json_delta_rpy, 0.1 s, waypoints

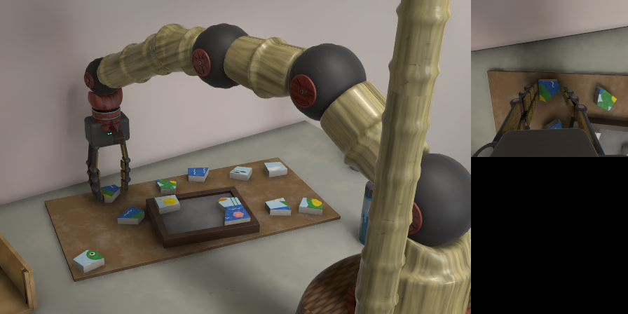R 848 8 40, 1 0 -100, -23 -97 0, 56. Camera -343 728 851, 64 -61 -47, -67 -74 4

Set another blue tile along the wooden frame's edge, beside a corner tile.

{"arm": {"position": {"x": 0.2, "y": 0.0, "z": 0.8}, "grip": 0.33}}
